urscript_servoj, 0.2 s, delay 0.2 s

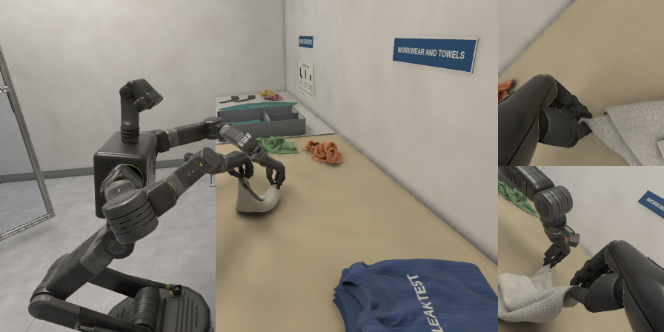R joints 137 72 -112 135 73 -29 37, 451 -129 993, 35 35 -87, 62 61 50, 0, tips 15 40 124, 22 52 126, 3 52 125, -12 47 122, -28 49 109. L joints 103 26 -92 95 55 -74 71, 607 52 847, 4 0 -100, -100 6 -4, 0, tips 15 -37 125, 22 -52 126, 4 -48 125, -12 -47 122, -27 -49 109. Torso joints 165. Base. Camera 371 -1199 1458, 9 92 -37, 99 -12 -6
servoj([2.3951, 1.2502, -1.9547, 2.3641, 1.2734, -0.5136, 0.6498]) # right
rq_move(255) # right
set_thumb([0.015, 0.040, 0.124]) # right
set_index([0.022, 0.052, 0.126]) # right
set_middle([0.003, 0.052, 0.125]) # right
set_ring([-0.012, 0.047, 0.122]) # right
set_little([-0.028, 0.049, 0.109]) # right
servoj([1.7962, 0.4547, -1.5982, 1.6591, 0.9598, -1.2962, 1.2407]) # left
rq_move(255) # left
set_thumb([0.015, -0.037, 0.125]) # left
set_index([0.022, -0.052, 0.126]) # left
set_middle([0.004, -0.048, 0.125]) # left
set_ring([-0.012, -0.047, 0.122]) # left
set_little([-0.027, -0.049, 0.109]) # left
set_torso([0.165])
set_base([0.000, 0.000, 0.0000])

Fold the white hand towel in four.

servoj([2.3951, 1.2501, -1.9549, 2.3636, 1.2748, -0.5133, 0.6481]) # right
rq_move(254) # right
set_thumb([0.020, 0.076, 0.105]) # right
set_index([0.019, 0.030, 0.115]) # right
set_middle([0.005, 0.042, 0.120]) # right
servoj([1.8029, 0.4637, -1.5916, 1.6588, 0.9699, -1.2989, 1.2273]) # left
set_thumb([0.019, -0.074, 0.106]) # left
set_index([0.018, -0.029, 0.115]) # left
set_middle([0.005, -0.040, 0.120]) # left
set_ring([-0.012, -0.048, 0.122]) # left
set_base([0.000, 0.000, 0.0006])
